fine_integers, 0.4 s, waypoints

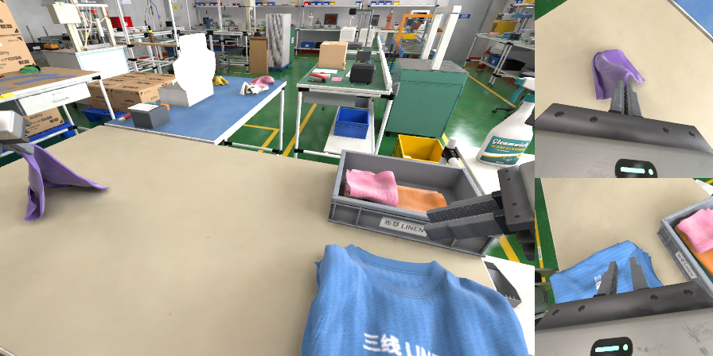R 423 -102 212, 18 70 -69, 97 -23 2, 22. L 396 709 189, 51 39 -76, 57 -82 -4, 3. Base. Head 20 34. Camera 123 30 447, 77 28 -57, 34 -94 0
42322,-10246,21175,-19668,-15737,-8677,2243,39574,70948,18934,-26240,-8050,-9409,262,0,0,0,3512,6011

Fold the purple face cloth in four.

42264,-9310,21021,-19415,-15510,-8956,2243,39878,66024,22800,-26378,-7968,-9344,0,-23,1,0,3510,6015
